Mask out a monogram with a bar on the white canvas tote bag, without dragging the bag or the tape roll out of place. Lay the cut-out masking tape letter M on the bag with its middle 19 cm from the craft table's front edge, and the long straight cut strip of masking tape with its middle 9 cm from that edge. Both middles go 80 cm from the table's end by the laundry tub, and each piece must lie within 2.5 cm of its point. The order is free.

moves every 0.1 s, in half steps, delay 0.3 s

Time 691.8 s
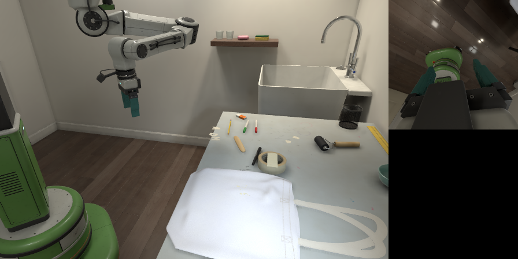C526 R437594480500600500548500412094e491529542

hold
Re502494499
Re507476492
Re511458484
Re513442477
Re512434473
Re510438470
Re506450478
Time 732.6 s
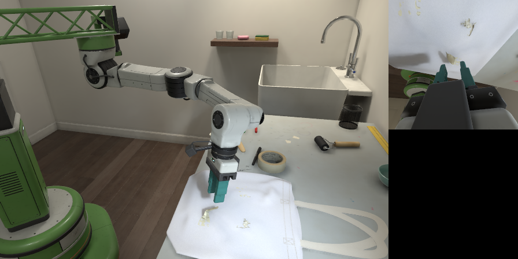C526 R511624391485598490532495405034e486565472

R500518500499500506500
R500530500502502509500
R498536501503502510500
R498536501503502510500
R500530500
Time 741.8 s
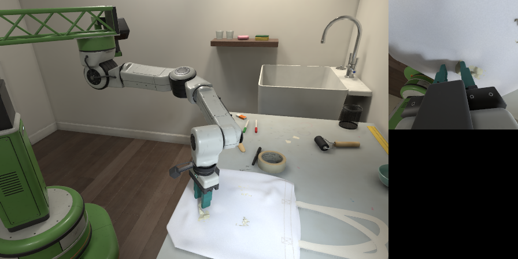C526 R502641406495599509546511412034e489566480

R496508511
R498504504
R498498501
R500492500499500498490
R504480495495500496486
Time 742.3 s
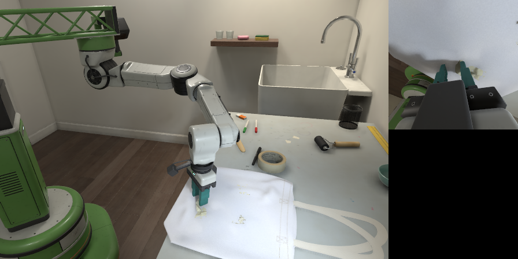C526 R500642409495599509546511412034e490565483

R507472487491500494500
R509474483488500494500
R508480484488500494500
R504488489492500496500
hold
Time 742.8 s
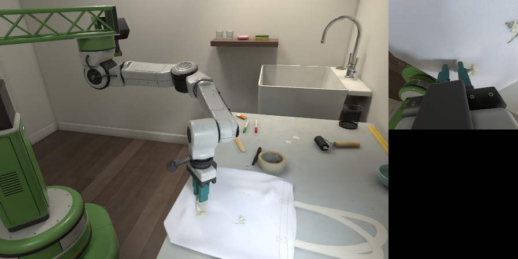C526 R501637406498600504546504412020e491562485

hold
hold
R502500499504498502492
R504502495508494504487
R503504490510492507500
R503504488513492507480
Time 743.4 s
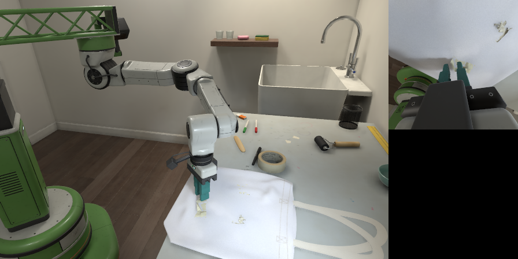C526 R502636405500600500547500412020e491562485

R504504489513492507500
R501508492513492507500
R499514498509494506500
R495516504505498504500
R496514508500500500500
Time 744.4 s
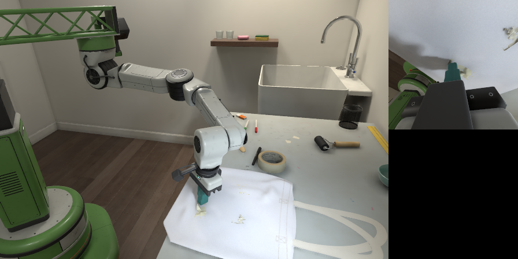C526 R502641404492599512554515417000e488566476

R498506501490500493500
R500500500
R500492500
R502478499
R502472496
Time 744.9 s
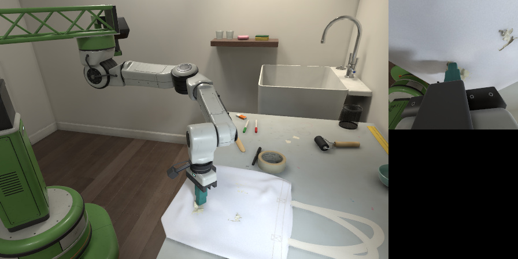C526 R501643405500600500554501416000e491565484

R502472493
R502482496
hold
hold
hold
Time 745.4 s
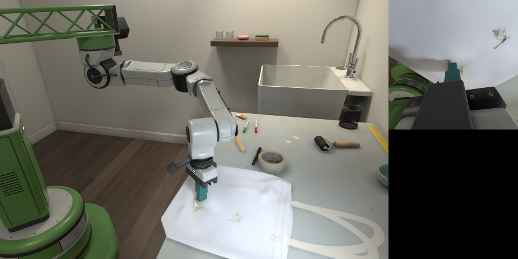C526 R502637404500600500554501416000e491562484

R500506500505500504500
R500514500513500507500
R499522498516500511500
R497522500514500509500
R500518500509500506500
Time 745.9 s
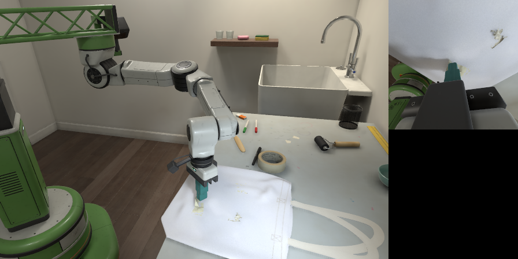C526 R502638404498600503554504416000e490563481

R500512500
hold
hold
hold
R500500500500500500510
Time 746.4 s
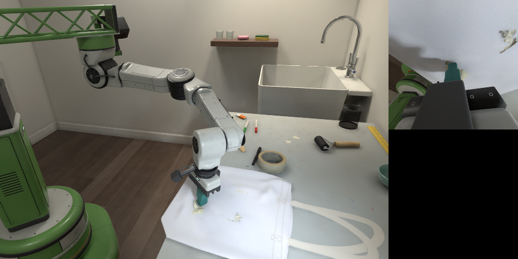C526 R502642404492599512554514417000e488567476

hold
hold
hold
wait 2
R500500500500500500510
hold
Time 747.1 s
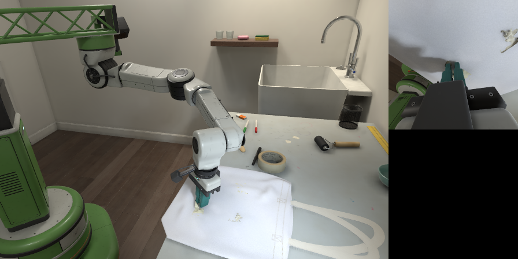C526 R502642404492599512554514417009e488567476

hold
hold
R498502501500500500510
R498500501
hold
hold
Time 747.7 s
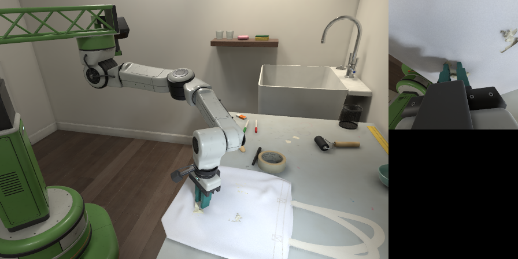C526 R502642404492599512554514417023e488567476

R500500500500500500510
hold
hold
hold
R500500500500500500510
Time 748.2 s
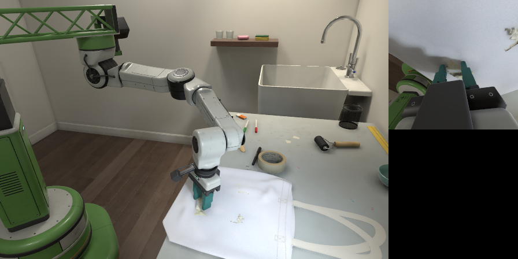C526 R502642404492599512553514417038e488567476

hold
hold
hold
R500500500500500500510
hold
hold
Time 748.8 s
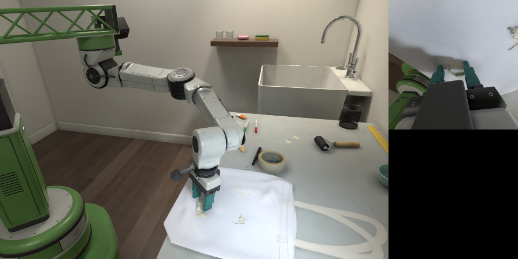C526 R502642404492599512553514417048e488567476

hold
R500500500502500499508
hold
hold
hold
hold
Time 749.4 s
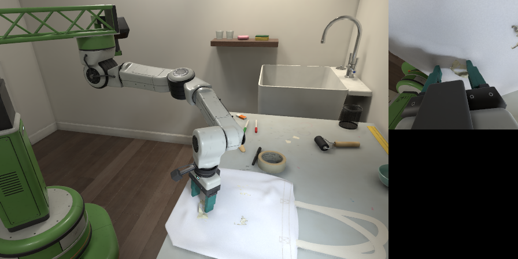C526 R502641404493599512554514417066e488567476

hold
R500492500500500500494
R499484498500500500490
R502480496496500498477
R502480493491500494465
R504482492490500493500e509480521
R503486490490500493471e507484515
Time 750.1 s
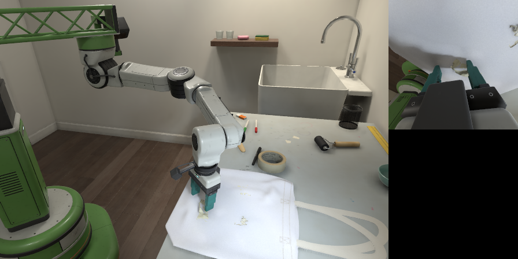C526 R502639404493599511554513417054e488565477

R499494486491500494500e502490506
R493498480495500496480
R490500477496500498500
R489498476496500498491
R490504480
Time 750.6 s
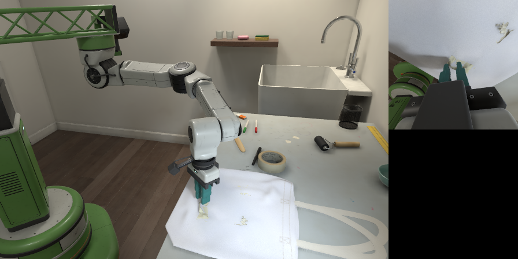C526 R502636401499600503554503416009e489562479

R492508483499500498500
R496514491
R498520497
R500522500
R500522500
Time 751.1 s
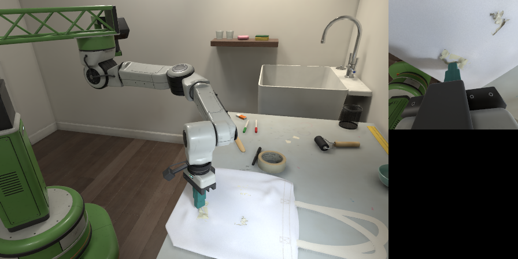C526 R499638396500600500554500416000e488564476

R500516500
R500512500
hold
hold
hold
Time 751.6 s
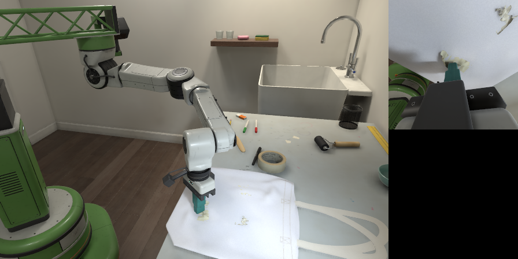C526 R499642395500600500554500416000e487566475

hold
R503502498
R505502494
R508502491
R507500490
R504498492
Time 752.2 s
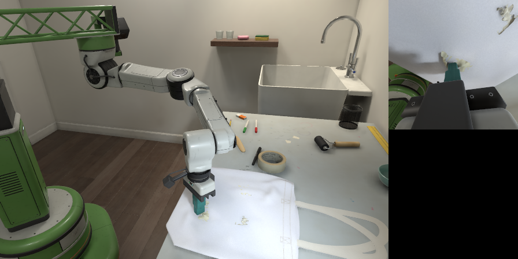C526 R500643395500600500554500416000e487567474

R502494496
R502480496
R501470494
R500468493e498476494
R501472492
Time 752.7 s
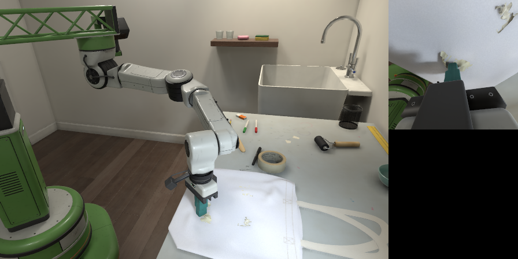C526 R501642393500600501554501416000e486567473

R501482494
R499494498
hold
hold
hold
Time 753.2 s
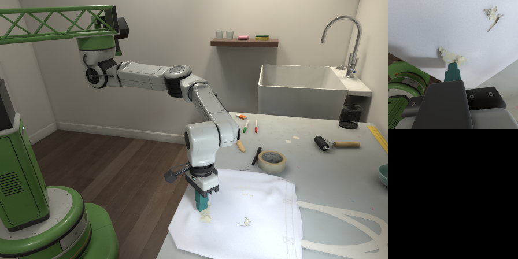C526 R501636392500600500554500416000e485563472

R505502506505500504500
R514504515512500509500
R519506521520500513500
R521506524524500515500
R516512518520500513500
